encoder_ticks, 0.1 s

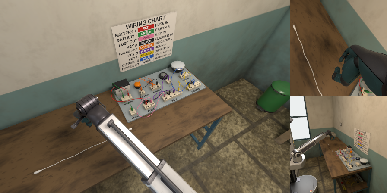R joints -27 111 229 5 -79 -7, 708 366 176, -9 -4 -100, 82 56 -10, 5, tips 18 31 104, 18 65 105, 7 36 87, -8 31 78, -18 32 70. Torso joints 438. Base. Camera 225 212 841, 61 -23 -76, -39 -92 -3
1743,3306,229,2100,1145,1971,5,18,31,104,18,65,105,7,36,87,-8,31,78,-18,32,70,438,0,0,2048

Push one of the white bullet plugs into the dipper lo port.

1695,3287,236,2082,1163,2105,5,18,31,104,17,65,104,7,36,87,-8,32,78,-18,33,71,438,0,0,2048
